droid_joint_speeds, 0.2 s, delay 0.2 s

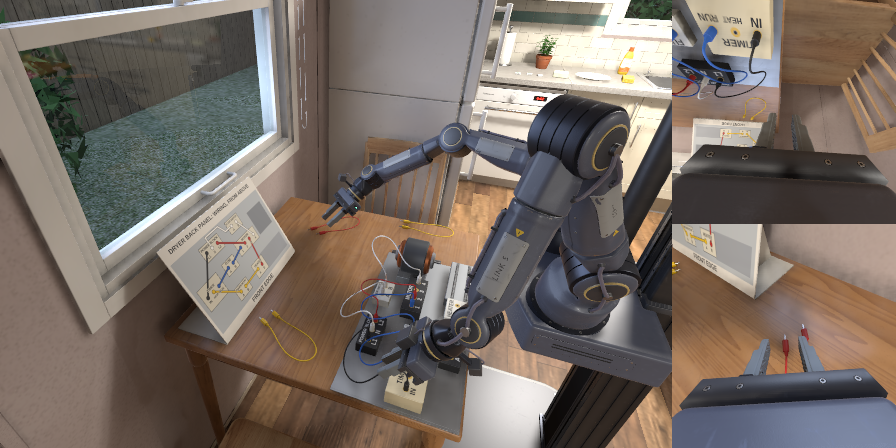R joints 20 83 13 41 27 33 88, 761 -195 58, 56 53 -64, 69 -73 0, 41. L joints 12 25 -39 127 -71 -30 30, 394 413 177, 60 0 -80, 0 100 0, 22. Torso joints 575. Base. Camera 328 902 837, 28 -78 -56, -93 -35 2

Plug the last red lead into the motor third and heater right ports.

[-0.04, 0.27, -0.04, -0.38, -0.01, 0.11, 0.04, 0.74, 0.00, 0.00, 0.00, 0.00, 0.00, 0.00, 0.00, 0.80, 0.000, 0.000, 0.000, 0.00]
